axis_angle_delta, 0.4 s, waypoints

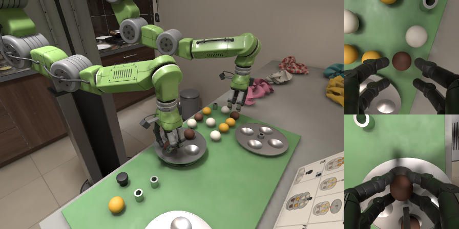R 519 14 80, 0 0 -100, -99 16 0, 19, tips 18 -18 146, 18 17 146, -18 18 146, -18 -18 146. L 573 391 87, 0 0 -100, -19 98 0, 36, tips 19 26 147, 18 -26 146, -18 -26 146, -18 27 147. Base. Camera 852 -306 503, -59 60 -55, 73 68 -3

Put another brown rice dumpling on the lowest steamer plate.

right position: 0.0 -0.1 -0.2; gripper: 0.4; thumb: 0.0 0.2 0.0; index: 0.0 -0.4 -0.1; middle: 0.0 -0.3 -0.1; ring: 0.0 0.4 -0.1
left position: 0.0 -0.1 -0.3; gripper: 3.7; index: 0.0 0.0 0.0; middle: 0.0 0.0 0.0; ring: 0.0 0.0 0.0
base: 0.0 0.0 0.0
